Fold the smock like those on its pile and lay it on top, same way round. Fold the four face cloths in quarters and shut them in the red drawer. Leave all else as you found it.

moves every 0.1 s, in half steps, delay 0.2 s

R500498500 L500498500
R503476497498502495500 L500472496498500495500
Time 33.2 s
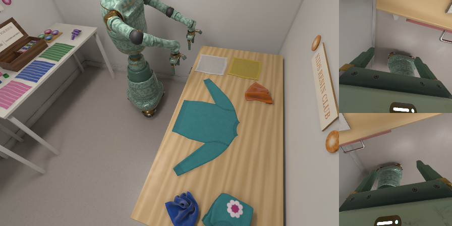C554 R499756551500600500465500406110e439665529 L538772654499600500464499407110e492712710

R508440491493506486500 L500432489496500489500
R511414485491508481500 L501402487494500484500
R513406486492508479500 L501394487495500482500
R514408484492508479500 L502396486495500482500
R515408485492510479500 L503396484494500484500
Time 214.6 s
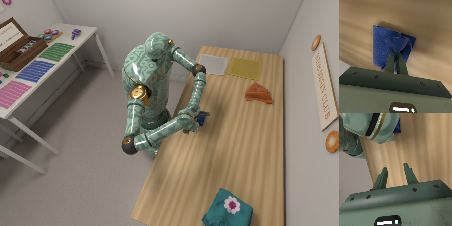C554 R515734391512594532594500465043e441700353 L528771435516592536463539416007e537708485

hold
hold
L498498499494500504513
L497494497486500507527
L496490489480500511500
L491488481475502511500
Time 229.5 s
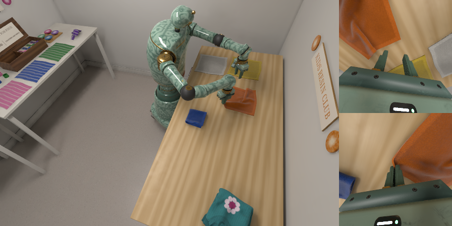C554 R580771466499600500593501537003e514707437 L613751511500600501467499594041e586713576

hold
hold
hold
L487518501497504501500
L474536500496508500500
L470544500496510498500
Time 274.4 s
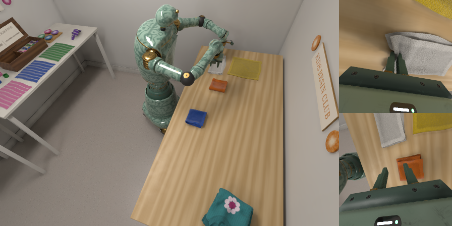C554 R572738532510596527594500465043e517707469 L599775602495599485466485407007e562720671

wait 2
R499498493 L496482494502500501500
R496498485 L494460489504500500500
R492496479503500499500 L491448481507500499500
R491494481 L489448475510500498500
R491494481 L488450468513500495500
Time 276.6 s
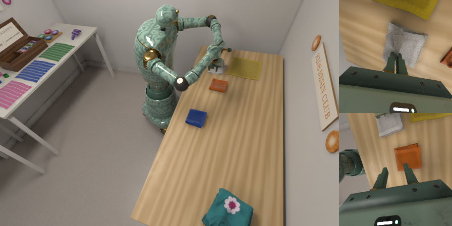C554 R567735518511594531594500465043e507707458 L586758569510595529467530411006e576699626

hold
R494498493 L495508487505500498500
R492496483501498498500 L490520474511502494500
R490496478 L487532466514502493500
R491496481 L489542471511500494500e492528448
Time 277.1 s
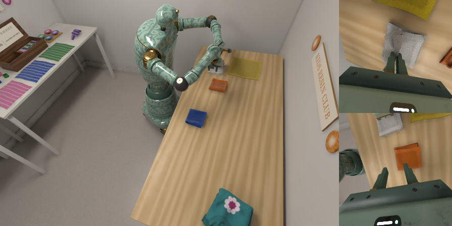C554 R567735517511594531594500465043e507707458 L585759567511595531467532411006e576699624

R493494482 L493548482e494538464
R492494483503500499500 L493546490503500499500e495536481
R494496489 L497528497503500499500
L498510499
L500500500
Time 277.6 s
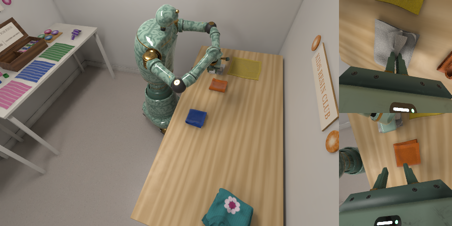C554 R565734511512594532594500465043e503707455 L583770561514592537468540414006e574706613

hold
hold
hold
L498496499495500502514
L497494497488500503528
L492490488479500508500
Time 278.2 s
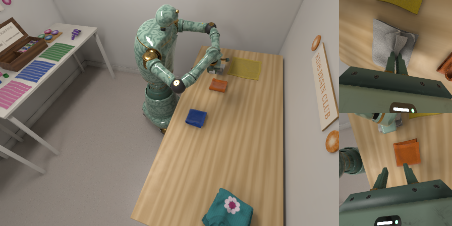C554 R565734511512594533594500465043e502707454 L583771561514592538468540414006e574707612

L490488478472500510500
L491488476474500508500
L491490476479500508500
L491490476482500507500
L491488476482500507504
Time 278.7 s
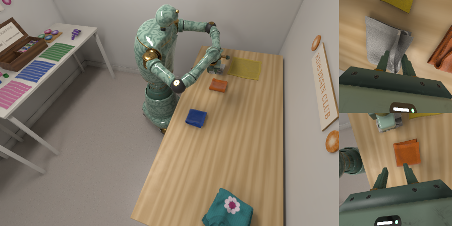C554 R565734511512594533594500465043e502707454 L581768557508598520466521408034e575709619

L492480483484500506500
L495472491488500503500
L496466494488500503500e503496514
L497464497489500504503e501496513
L502464510
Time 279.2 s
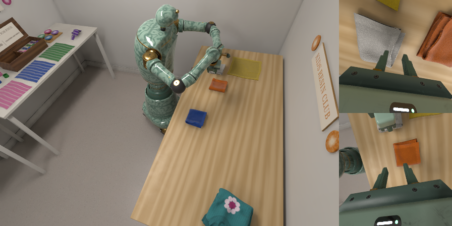C554 R565734511512594533594500465043e502707454 L580764552502600505465505406038e575710622

L507462523
L509460530
L511460531
L511460531500500500500
L509462530
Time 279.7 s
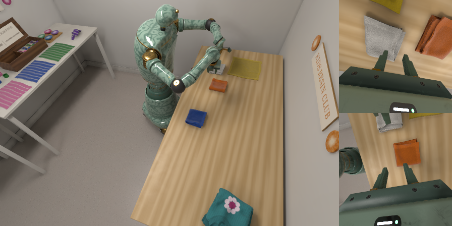C554 R565734511512594533594500465043e502707454 L581754555500600500465500406041e576706628

L505476519
L501492507
hold
hold
hold
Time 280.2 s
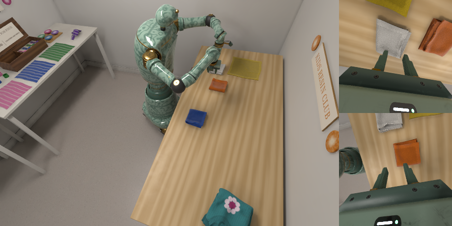C554 R565734511512594532594500465043e502707454 L583747561500600500465500406041e576701633

B502501501
B505502502
B508503504
B511504505
B514505506
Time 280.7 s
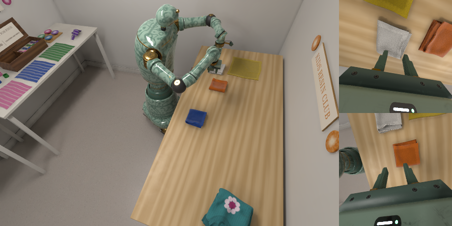C554 R567734512512594533594500466043e505707455 L585747562500600500466500406041e578701634

B516506507
B518507508
B519508509
B520508510
B520508510
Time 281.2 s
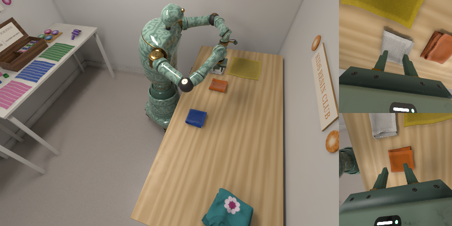C554 R577734515511594533595500468043e514707456 L594747565500600500468500405041e584701636

B520507509
B520507508
B518507508
B516506507
B513505506
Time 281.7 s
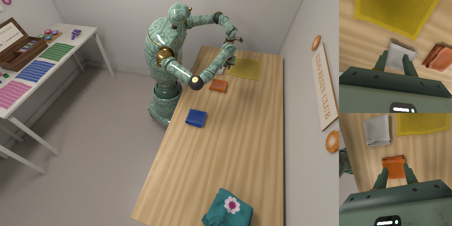C554 R590734519510594533596500471043e530707458 L606747570500600500471500404041e593701641

B511504505
L498498499 B508503504
B505502503
hold
R497498501
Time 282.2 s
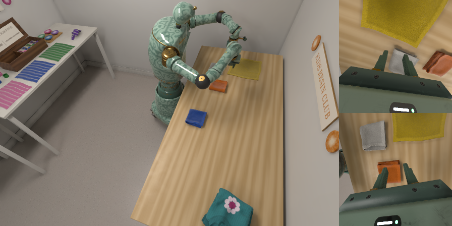C554 R598734522509594533596500473043e541707460 L613747573500600500473500404041e599701644

hold
hold
hold
R500504504497494501500 L504498506500514500500
R502508510494490499500 L509498510500530500500
R506508511491488500500 L511500514500536500500
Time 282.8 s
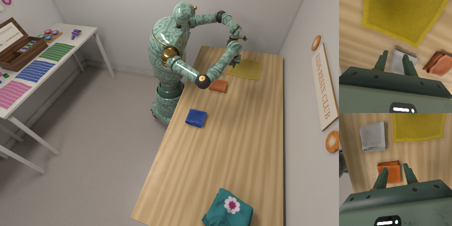C554 R598734522509594533597500474043e541707461 L613747573500600500472500404041e599701645

R506510511491486500500 L511498514500536500500
R504508511494486499500 L511498514500536500500
R504510511494488499500 L512498512500536500500
R504510511491488500500 L510498511500534500500
R504510511491486500500 L510500513500534500500
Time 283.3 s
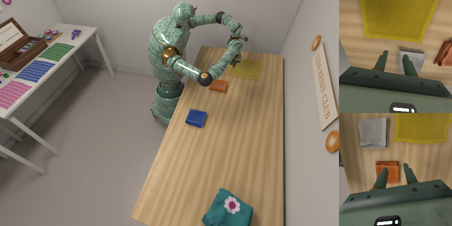C554 R600737525506596528599499485043e545705464 L615747576500600500445500416041e599704647

R506508511493486501500 L511498514500536500500e498518505
R506510511493488501500 L511498514500536500500e498520504
R504510511492488499500 L511500514500534500500
R504510511492486499500 L511500514500534500500
R504508511492486499500 L510498511501536498500
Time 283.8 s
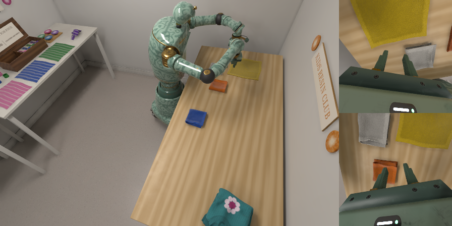C554 R601739528502598522600499497043e549703468 L619747580500600500421500439041e599708648

R504508511493488501500 L510498511501536498500
R506508511493488501500 L510498513500534500500
R506510511491488500500 L510498513500534500500
R504510511492486499500 L511498514500536500500
R504510511494486499500 L511498514500536500500
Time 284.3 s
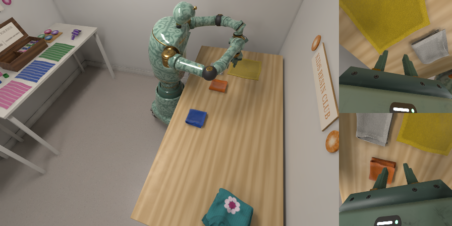C554 R603742530499599515600500509043e552701473 L622747583500600500406500467041e598711650

R505510513496488500500 L510504513500536500500e497520501
R505510518496488498500 L509506515500536500500e496516505
R505510518496486498500 L506508516500538500500e496508509
R505510519496486498500 L506508516501538498500
R505512519496486498500 L507510514501538498500
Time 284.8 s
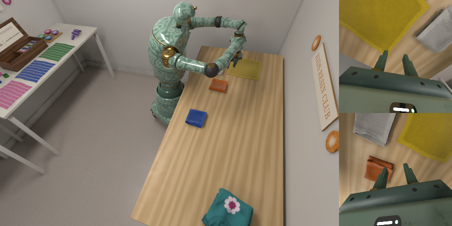C554 R605745534498600509598500521043e555700477 L625748587500600499400500500041e597715651

R505512519498488499500 L509510515500540500500
R505512519498488499500 L509508515500540500500e498504510
R505512519498486499500 L506508516500538500500e498504510
R505510519496486498500 L506508516500538500500e497508507
R505510518497486497500 L508508517500538500500e496506509
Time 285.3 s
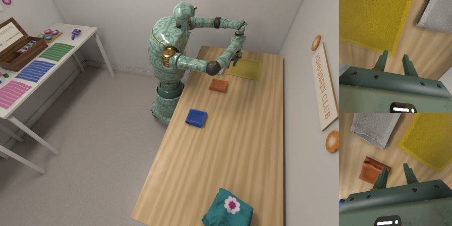C554 R606749539498600506594500533043e558700482 L628750591500600500407500536041e596717653

R505510519497486497500 L509508515500538500500e497506507
R503512519498488499500 L507510514500538500500
R505512519498488499500 L507510514500540500500
R505512518496486498500 L509508515501540498500e496506509
R505510519496486498500 L508508517501538498500
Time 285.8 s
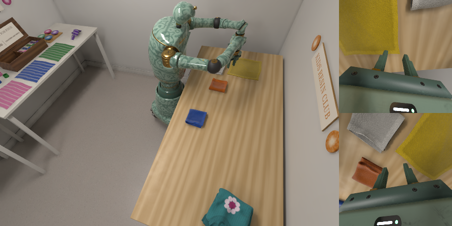C554 R608752544499600503590500545043e561701488 L630753595499600500425500566041e595720655

R505510518496486498500 L508506517500538500500
R505512518498486499500 L506508516500538500500
R505510518498488499500 L507508514500536500500e497502507
R501506512 L503506508500522500500e499496506
R500500504499498497500 L501500503
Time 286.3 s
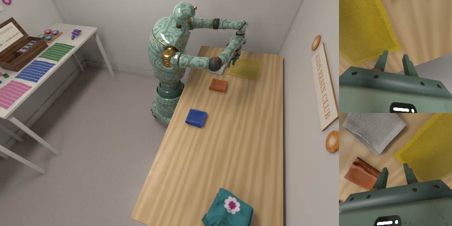C554 R609755549499600501583500556043e563701493 L632755599500600500453500588041e594723657

hold
hold
R495516502503512499500 L495516507499500497500
R492536503504524495500 L491534511497500497500
R491544505505528493500 L490542513495500498500
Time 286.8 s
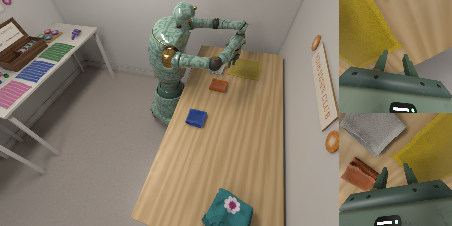C554 R610756550500600500581500558043e563701495 L633756600500600500462500593041e594722658

R494542504502528495500 L491540511495498498500
R497542503502518496500 L493540506
R497540501 L497540503498500499500
R498540499 L498540499
R498536499 L498538499
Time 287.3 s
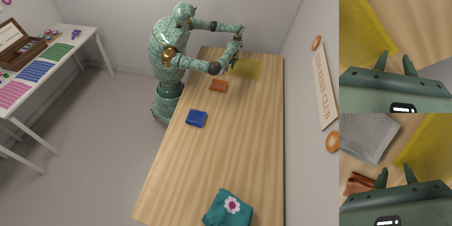C554 R609767551504600502592495540043e562710492 L631767602502600496462504592041e590731662

R500522500 L500522500
R500508500
hold
R497498501
L498500499
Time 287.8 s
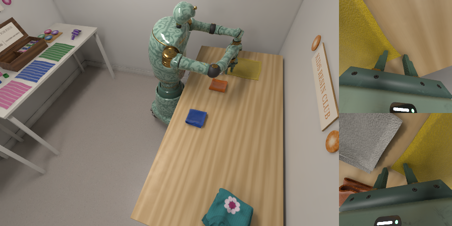C554 R609774551505600502592495539043e562715493 L631774602502600496462505592041e587736662

R500500500 L498502499
R500502500 L498502499
R497504501 L498504499
R497504501 L499504502
R498504499 L499504502
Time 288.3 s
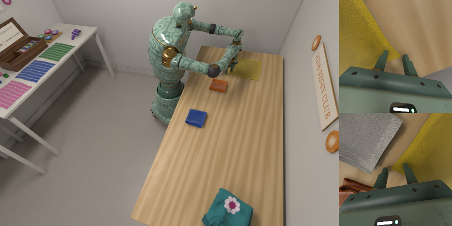C554 R609775551505600502592495540043e562715493 L631775602502600496462505592041e587736661

R500504500 L500504500
R500504500 L498504499
R498504499 L498504499
R498504499 L499504502
R498504499
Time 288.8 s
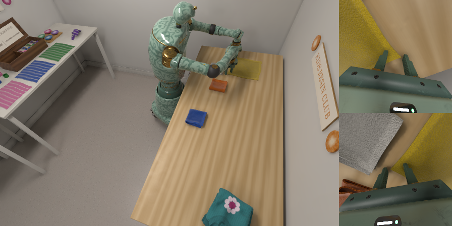C554 R609776551505600502592495540043e561716493 L631776602502600496462505592041e587737661

R500504500
R500504500500500500494 L500502500500500500496
L501504498
R502504501499500502495 L501504498502500501494
R504504502 L502504496
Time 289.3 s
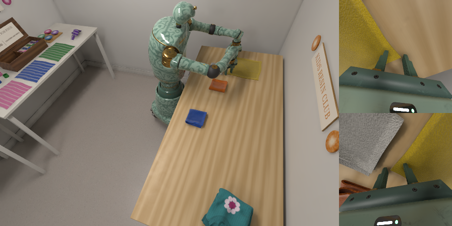C554 R609777551505600503592494540037e561717493 L631776602502600495462505592037e587737661

R504504502499500502494 L502504496502500501494
R505504502 L502504496
R504504502500500500494 L501504498501500498495
R504504502 L502504496
R504504500499500502495 L503504497502500501494
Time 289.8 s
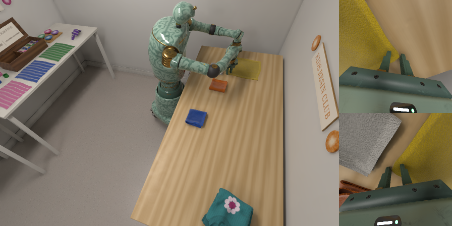C554 R609777552505600503592495540026e562717494 L631776601502600495462505592025e587737660

R506504501 L503504497
R504504500498502499492 L503504497502500501493
R506504501498502499493 L502504496500500500493
R506504501499500502495 L502504496503500499495
R508504501 L504504495
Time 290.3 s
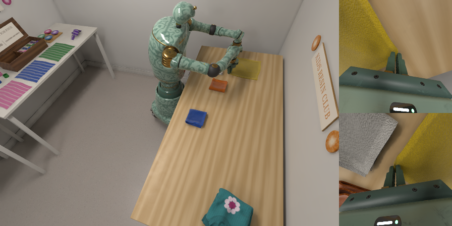C554 R611777552505600503592494540006e562716495 L632776600502600495462505592005e588737659

R505504502500500500500 L504504495500500500500
R504504502 L502506496
L501504498
hold
hold
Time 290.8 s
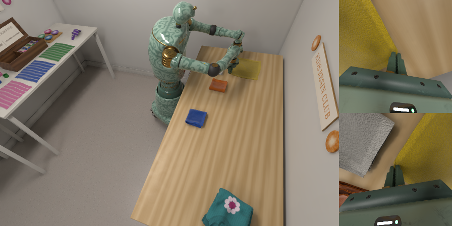C554 R612777553505600503592495539004e563716496 L632776599502600495462505592002e588737658

hold
R503486499500504504500 L500486500502492505500
R503466499500508509500 L500468500505484509500
R500454500501510512500 L500456500506482511500
R496450500501512512500 L496454500506482511500
R493456501505516509500 L492458503502480510500
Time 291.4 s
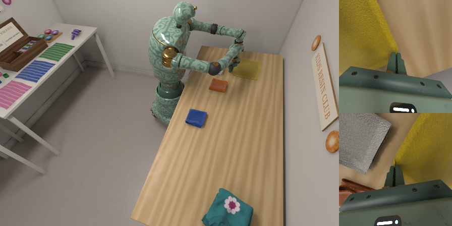C554 R613772553501600503593498536003e563714497 L633772599498600498455501589002e590734657

R492462503507520505500 L489462504499478508500
R488464503507520505500 L489464504496478509500
R487464505507520505500 L488464503496478509500
R488464503509522504500 L487466505497478507500
R487466505509522504500 L487464505497480507500
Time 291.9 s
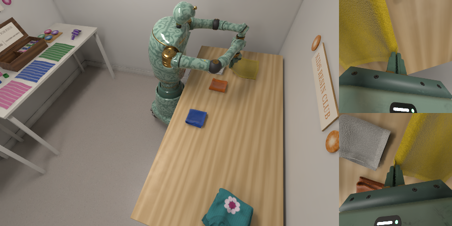C554 R611761553495600508598503521003e564709496 L631762599490599497440497580002e594724658

R477468507509522504500 L478466506496480509500
R470470509509522504500 L467470510495478511500
R466470509511520505500 L462470512495478511500
R466470509511520505500 L462470512495480511500
R466480509507518505500 L465480511498482510500
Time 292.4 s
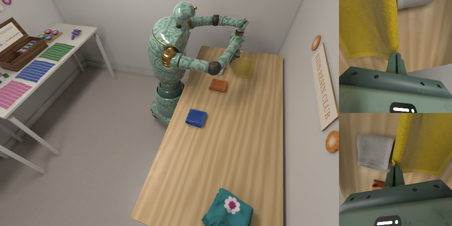C554 R605753555494598518600505502003e562708491 L625753601483598491426494567002e593717663

R466490509503516508500 L467490510501484507500
R467494510501514507500 L468494508502486505500
R470494509500512504500 L470494509502488505500
R481496505 L480496506503492503500
R493498501499502502500 L492498503
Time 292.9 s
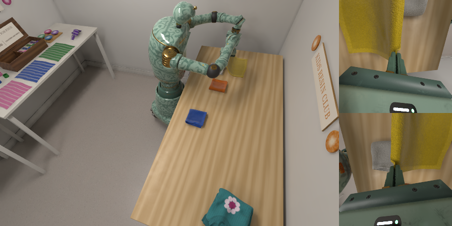C554 R597749558493597523599510487003e560711487 L616749604479597487417489555002e591713671

hold
hold
R497500501500502500500
hold
hold
